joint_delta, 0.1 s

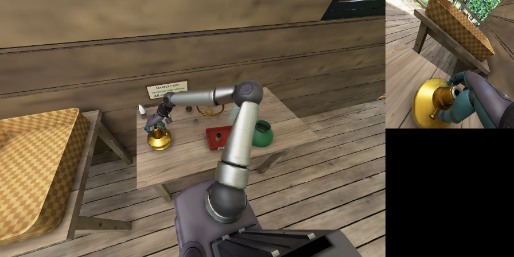R joints 33 59 69 95 -28 43 -54, 516 200 112, 0 -1 -100, 6 100 -1, 67, tips 15 6 124, 24 87 126, 6 88 125, -10 40 66, -22 39 60. Torso joints 590. Base. Head -17 52. Camera 15 131 729, 59 -18 -79, -29 -96 0

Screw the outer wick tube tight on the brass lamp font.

R435608551350480770227499t500500500i500501500m500501501r500500500l500500500 E500500
